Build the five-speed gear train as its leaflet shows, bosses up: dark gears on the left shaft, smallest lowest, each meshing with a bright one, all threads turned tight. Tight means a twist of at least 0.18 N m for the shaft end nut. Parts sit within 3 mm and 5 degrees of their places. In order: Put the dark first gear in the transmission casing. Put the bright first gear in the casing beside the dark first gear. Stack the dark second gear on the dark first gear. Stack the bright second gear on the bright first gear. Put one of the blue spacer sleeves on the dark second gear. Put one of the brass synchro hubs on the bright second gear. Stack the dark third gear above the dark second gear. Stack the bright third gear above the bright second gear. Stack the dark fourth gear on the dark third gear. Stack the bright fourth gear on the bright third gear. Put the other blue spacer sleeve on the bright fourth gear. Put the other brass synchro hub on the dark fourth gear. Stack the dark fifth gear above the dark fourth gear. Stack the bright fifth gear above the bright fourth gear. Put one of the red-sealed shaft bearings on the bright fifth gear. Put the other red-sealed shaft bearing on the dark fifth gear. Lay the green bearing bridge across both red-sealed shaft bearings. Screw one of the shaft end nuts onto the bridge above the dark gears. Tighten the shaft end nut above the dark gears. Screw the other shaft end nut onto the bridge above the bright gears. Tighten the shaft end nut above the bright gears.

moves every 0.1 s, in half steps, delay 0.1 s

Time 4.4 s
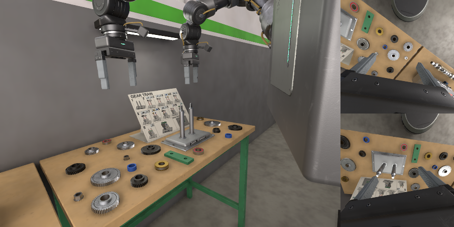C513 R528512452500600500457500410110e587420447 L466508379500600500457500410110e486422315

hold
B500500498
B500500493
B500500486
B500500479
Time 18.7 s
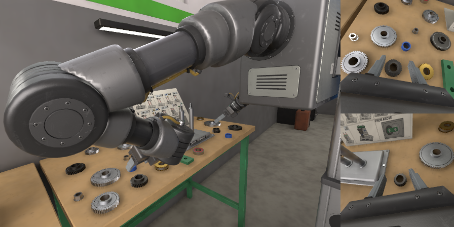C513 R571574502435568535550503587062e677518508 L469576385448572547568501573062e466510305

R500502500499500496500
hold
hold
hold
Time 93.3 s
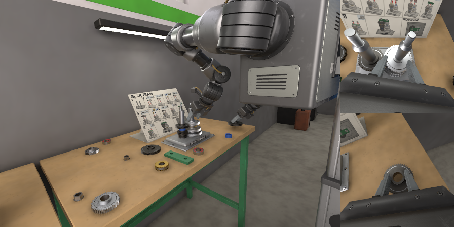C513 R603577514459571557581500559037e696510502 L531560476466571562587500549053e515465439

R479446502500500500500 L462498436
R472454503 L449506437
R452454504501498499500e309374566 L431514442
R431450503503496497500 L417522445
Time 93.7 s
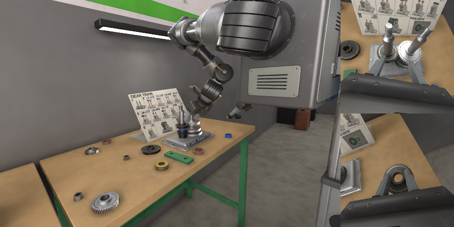C513 R599566513457571556580502559037e678492515 L526558463466571562587500549063e518461439

R414450500503494497500e308404515 L407528449
R408450495501492499500e358432497 L404532455
R409456485500488500500e401456491 L407532461e353524422
R419458480501486501500e421458487 L415530468e332528389
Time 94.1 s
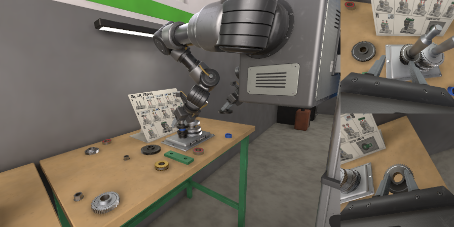C513 R584557512456571555578500563037e643473520 L508563453466571562587500549063e500466433

R430458477501488501500e436460486 L423522473e325536351
R436462474501488501500e447466485 L429522476e333550322
R439464471501488501500e453468485 L430522477e359556309
R439460466501486501500e447456480 L426520479e389556307
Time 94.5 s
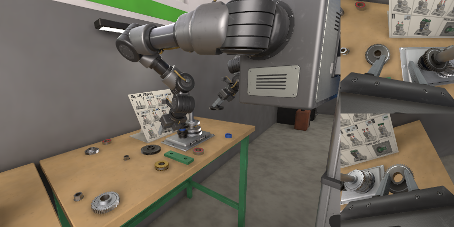C513 R570550508451571551572500569037e630465518 L493569448465571561587500549063e469473408

R438454460501486501500e443446473 L420518479e420552315
R434450453500484500500e441446469 L413520478e444560321
R427442441500482500500e438444463 L398524471503498500500e463568328
R419436428500480500500e431442453 L380528463503492500500e483568339
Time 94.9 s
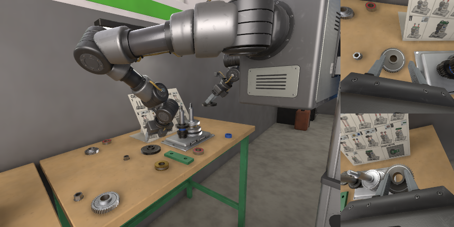C513 R557542501447571546565500576037e619456513 L477574443465571561587501550063e452483373

R416438417501480501500e425442445 L372526454504482501500
R415446412501482501500e421450438 L373524447506472503500
R409460413500486503500e415462432 L381518436506462503500
R404476418499490501500 L391514423506458503500
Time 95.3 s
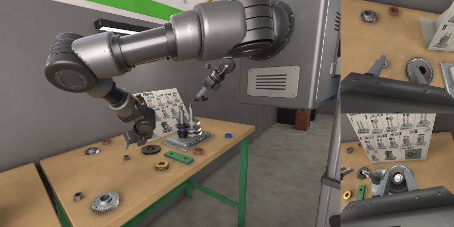C513 R541531486441571539555499583037e605446503 L452579435457570557581501559063e450492349

R400496431 L409506404506454503500
R406512445 L429500387504452504500
R426518462 L458490373503452506500
R452514478 L483482367503452506500
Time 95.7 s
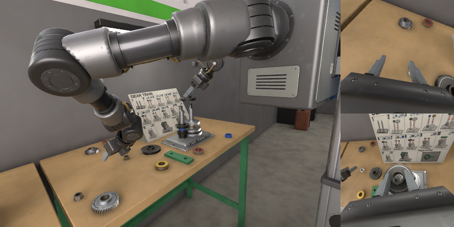C513 R521530472440571536551500586037e588446491 L434581416440567544559500581063e451493336

R479506493501500501500 L512478367502452507500
R496500499 L529478372502454507500
L529484403501466504500
L523492439500480503500e515522462
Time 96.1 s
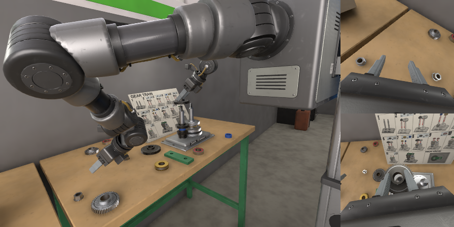C513 R514532469439570537551500586037e583449487 L434578390427564524531500595063e454492322

L516496460500488503500e522530463
L516496463499488501500e522528454
L515494462500488503500e519514463
L516492463500490503500
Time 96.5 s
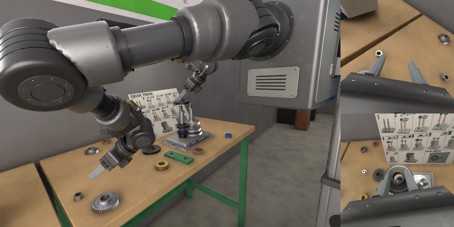C513 R514532469439571537551500586037e583449487 L437576380424563515520500598063e457497313

L518492464501490501500
L530492443500488500500
L541494420499486501500
L540498421500490503500
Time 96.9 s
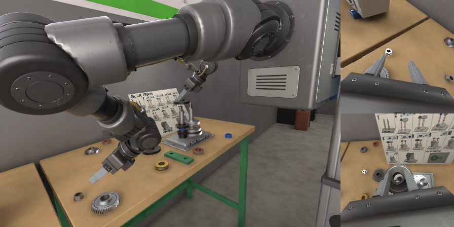C513 R514532469439570537551500586037e583449487 L441575372422562509512500599063e459496309

L529502441
L514504469500498500500
hold
L501502496
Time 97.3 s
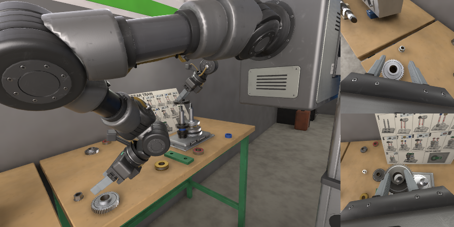C513 R514532469439570537551500586037e583449487 L447575360421561506508499600063e460494307

hold
hold
hold
R501516501 L501514499
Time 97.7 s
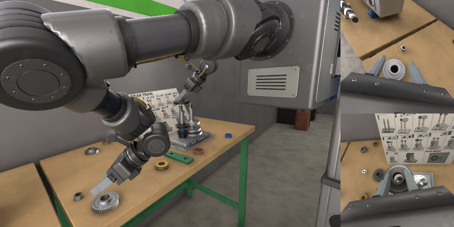C513 R514532469439570537551500586037e583449487 L447575360421561506507500600063e460494306

R500536503 L503528500500500500489
R500556503e486542503 L501540501
R500564500e484546502 L501546501
R501572499e485560505 L501544499
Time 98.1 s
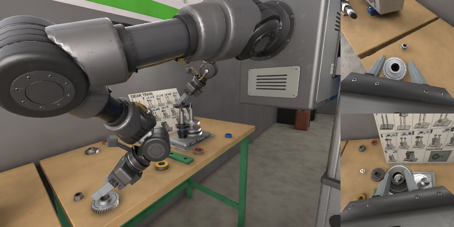C513 R514539469439570537551500586037e582454488 L447579360421561506507500600062e459498310

R503576497e487564504 L501534499
R503570500e489560503 L501518499
R503560500e494548503
R503538500e496532501
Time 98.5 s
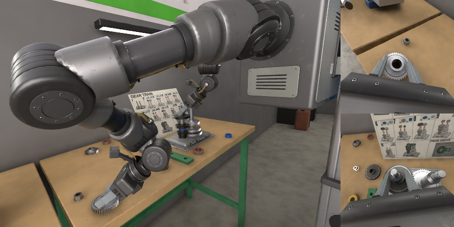C513 R514553469439570537551500586037e579466488 L447586360421561506507500600052e458503316

R501522499e497520500
R500508500e500506500
hold
hold
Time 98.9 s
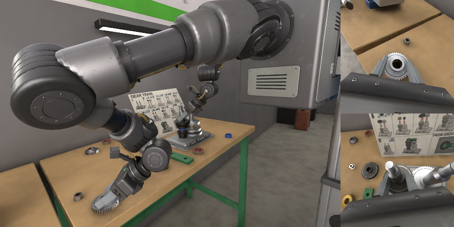C513 R514559469439570537551500586037e578471489 L447586359421561506507500600052e458503316

hold
R500498500500500500500
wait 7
R501498499500500500514 L500502500500500500460
R500500500 L500502500500500500460
L500502500500500497460
